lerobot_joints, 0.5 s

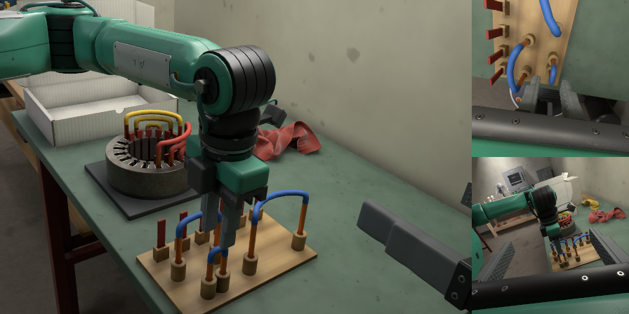R joints 25 35 15 121 -63 82 -23, 467 -247 316, 16 99 -7, 98 -16 -12, 110. L joints 85 21 -82 109 -92 97 85, 488 11 117, -1 0 -100, -3 -100 0, 30. Torso joints 572. Camera 170 -353 496, 59 64 -48, 76 -64 9
{"right_j1.pos": 25.2, "right_j2.pos": 34.6, "right_j3.pos": 14.9, "right_j4.pos": 121.3, "right_j5.pos": -63.2, "right_j6.pos": 82.3, "right_j7.pos": -22.9, "right_grip.pos": 100, "left_j1.pos": 85.0, "left_j2.pos": 21.4, "left_j3.pos": -82.2, "left_j4.pos": 109.0, "left_j5.pos": -91.9, "left_j6.pos": 97.1, "left_j7.pos": 85.4, "left_grip.pos": 27, "t1.pos": 571.8}

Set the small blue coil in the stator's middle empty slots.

{"right_j1.pos": 25.2, "right_j2.pos": 34.6, "right_j3.pos": 14.9, "right_j4.pos": 121.4, "right_j5.pos": -63.1, "right_j6.pos": 82.3, "right_j7.pos": -22.9, "right_grip.pos": 100, "left_j1.pos": 83.1, "left_j2.pos": 21.1, "left_j3.pos": -83.9, "left_j4.pos": 108.2, "left_j5.pos": -94.6, "left_j6.pos": 95.4, "left_j7.pos": 84.7, "left_grip.pos": 27, "t1.pos": 571.8}
